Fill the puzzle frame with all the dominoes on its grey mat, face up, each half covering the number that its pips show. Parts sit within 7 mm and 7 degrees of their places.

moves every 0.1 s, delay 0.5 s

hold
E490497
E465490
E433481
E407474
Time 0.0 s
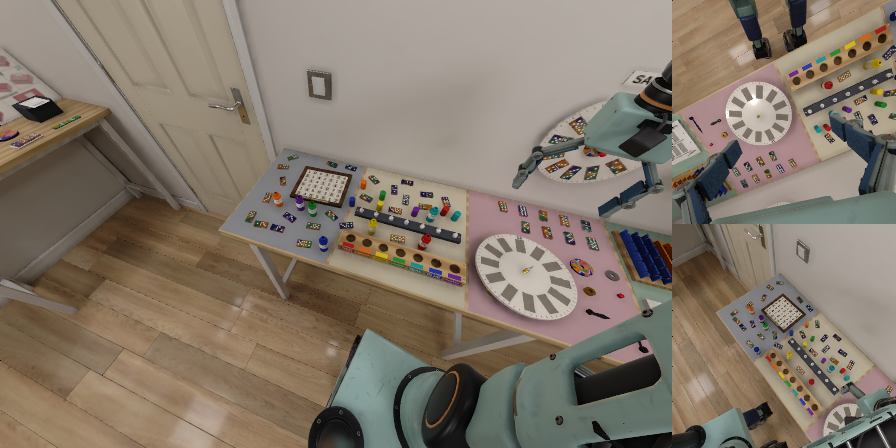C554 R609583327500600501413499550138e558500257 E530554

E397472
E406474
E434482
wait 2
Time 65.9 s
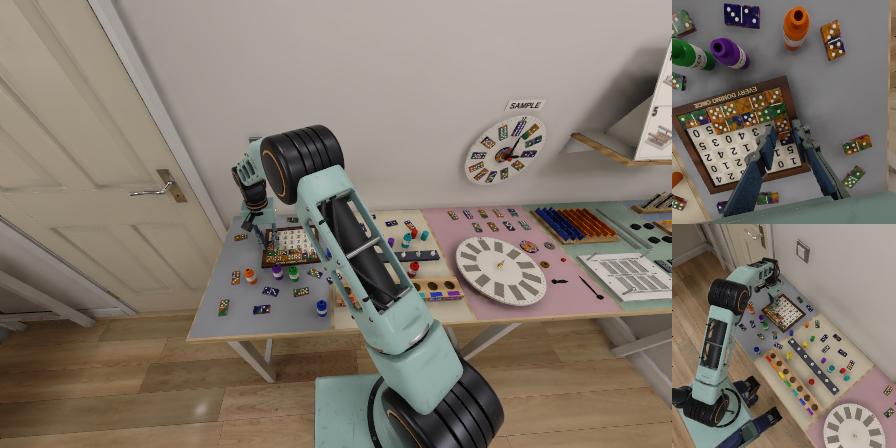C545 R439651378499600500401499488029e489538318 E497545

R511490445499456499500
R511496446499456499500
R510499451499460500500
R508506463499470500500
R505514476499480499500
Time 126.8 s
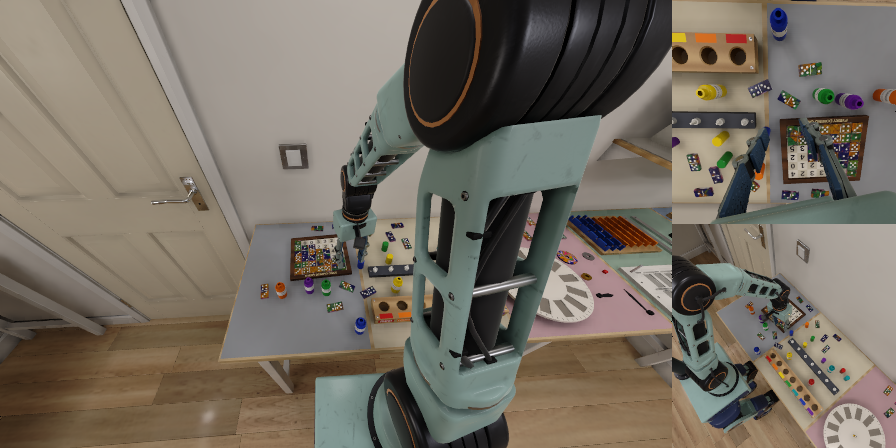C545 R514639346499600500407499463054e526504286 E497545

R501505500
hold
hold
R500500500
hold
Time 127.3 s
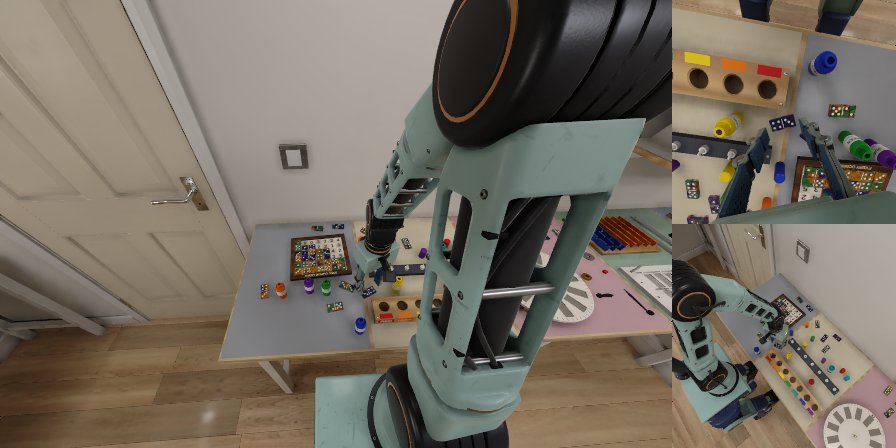C545 R524649335499600500412499453054e528505288 E497545

hold
R500505499
R501510499
R501512500
R500511500
R499508500
R499504500
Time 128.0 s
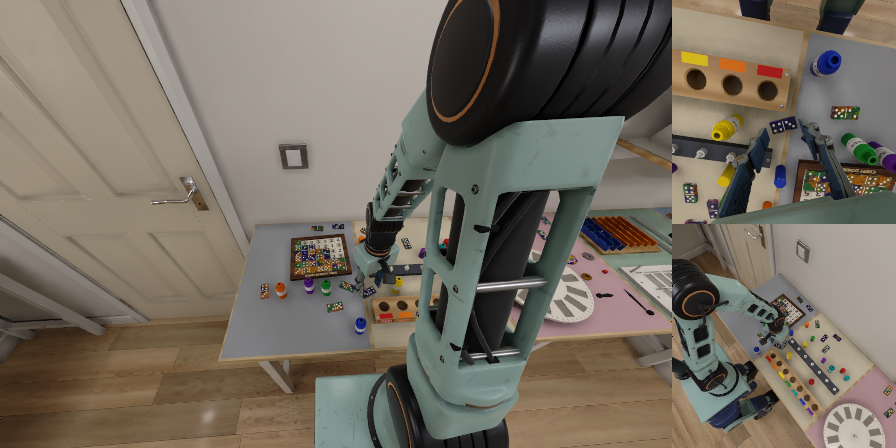C545 R524650335499600500411500454054e528506290 E497545

hold
hold
R500500500500499500491
hold
hold
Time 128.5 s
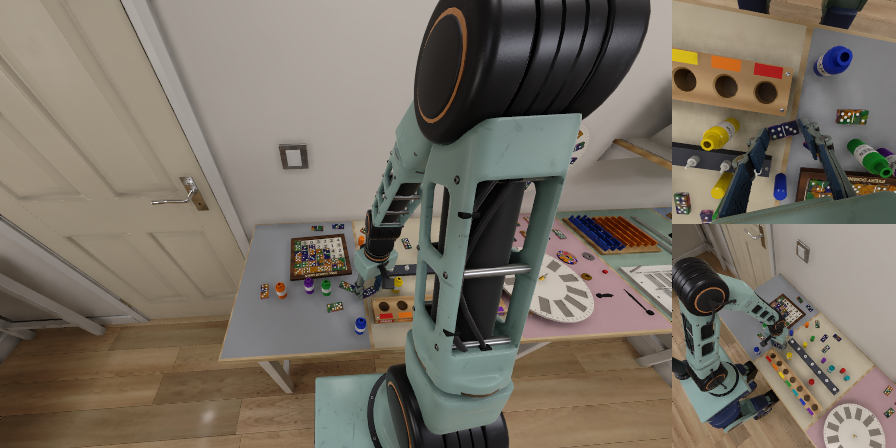C545 R524656335500600500411500454054e527508295 E497545

hold
R500500501500500500497
hold
R500500500
hold
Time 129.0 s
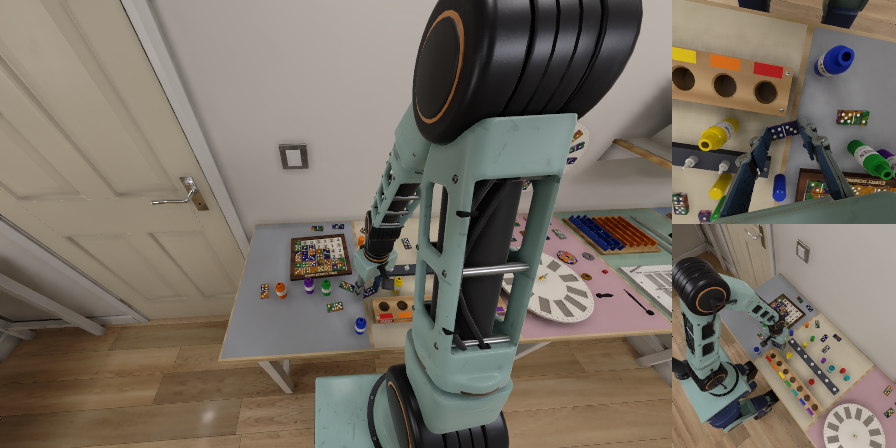C545 R524656335500600500412500453047e527508295 E497545

hold
R500493500
R500485500
R499476502500498500500
R496470507500494500500
R489468517500485500500
R481470528499475500500
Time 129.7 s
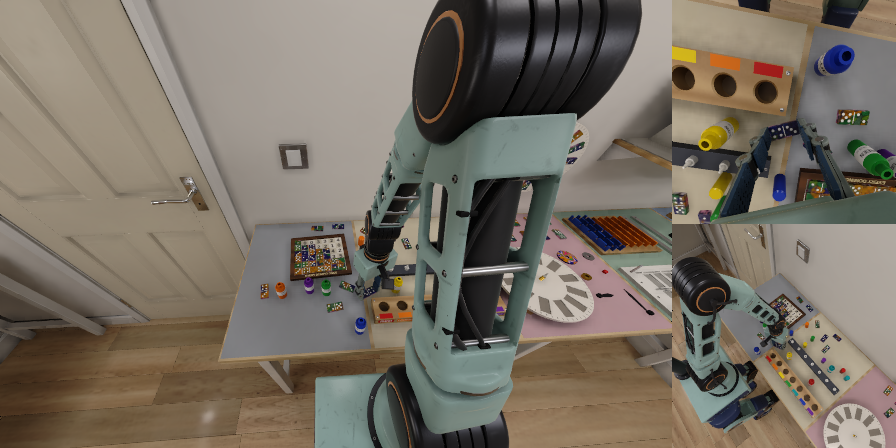C545 R524655335500600500412500453047e527507294 E497545

R473478539499465500500
R468489546500458500500e489510528
R466503548500456500500
R466515547500457500500
R472523541500463501500
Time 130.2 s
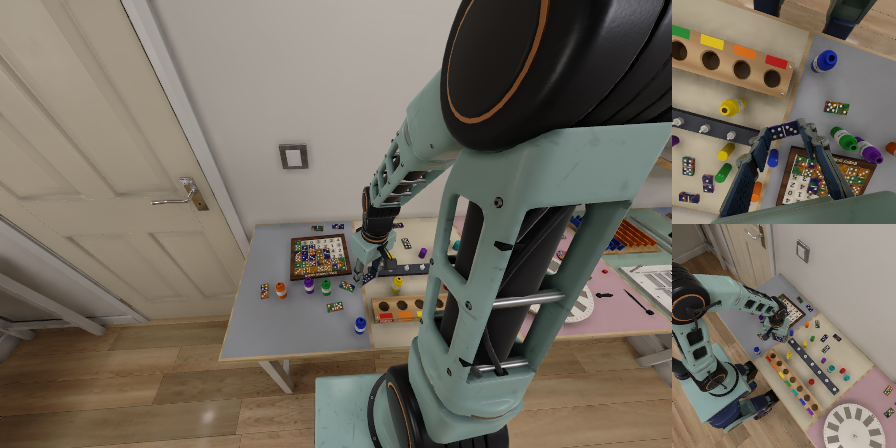C545 R519639342499600500425499434047e528504285 E497545

R477527534501470501500
R486523521501481501500
R493517510501491501500
R498510503501497501500
R499505500
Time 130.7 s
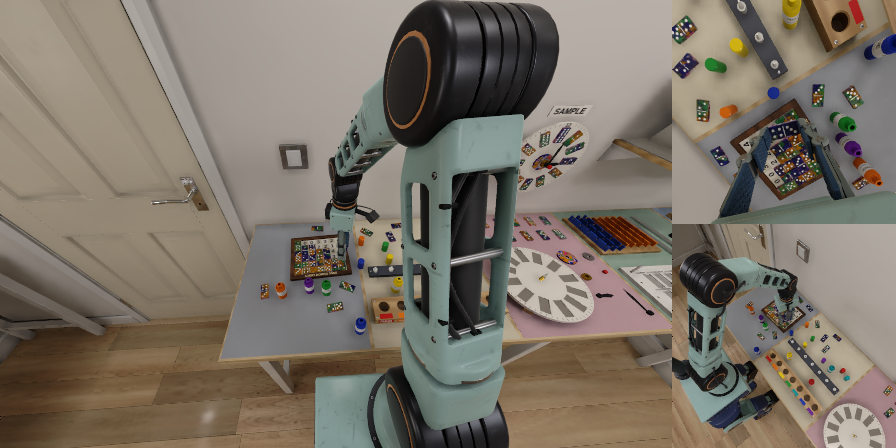C545 R502642366500600498493498400047e522514306 E497545

R500502499501500500500
hold
hold
hold
hold
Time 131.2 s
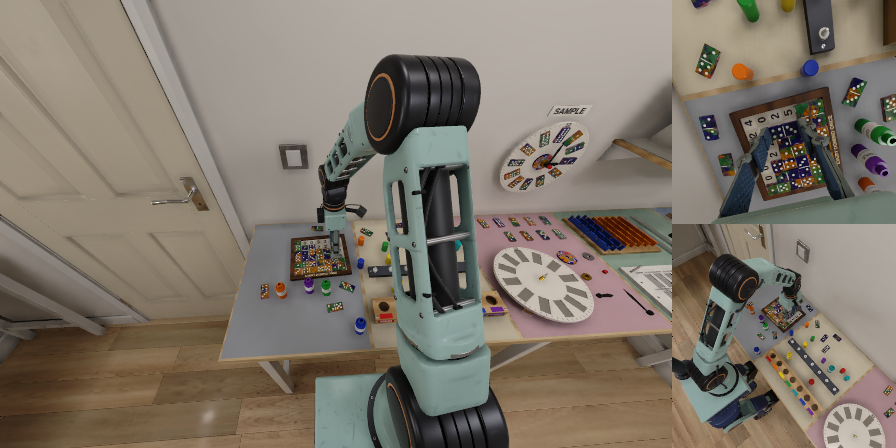C545 R498650372500600498512499401047e521520314 E497545

R500502501
R500503502
R500504501
R500504500
R500503500
R500503500
R499502499
